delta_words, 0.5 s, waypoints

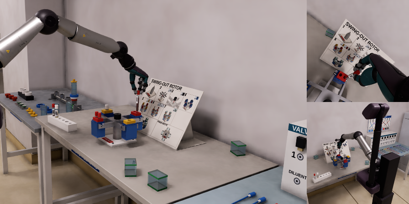R -65 349 1692, 1 100 0, 81 0 59, 7, tips 15 36 124, 24 57 126, 6 60 125, -10 43 55, -22 42 50. Base. Camera 589, 1 23 97, 100 -3 0

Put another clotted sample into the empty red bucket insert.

R left 4 down 37 away 1 tipright 1 close 7t500511496i499496499m500493497r500500500l501499500 B500500500
